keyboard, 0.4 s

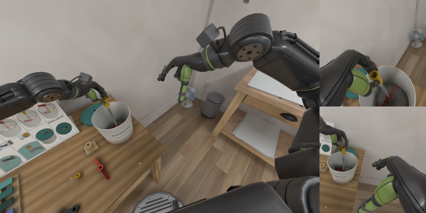R 37 227 312, -38 92 -10, -51 -12 85, 96, tips 15 -12 123, 24 105 124, 6 106 125, -10 40 66, -22 39 59. L -260 348 384, 29 94 16, 17 12 -98, 19, tips 15 -31 124, 23 -65 125, 7 -64 125, -10 -43 56, -22 -42 51. Base. Camera 622, 0 71 70, 100 0 0

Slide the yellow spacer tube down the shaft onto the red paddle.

L> d3 f9 s1 x15
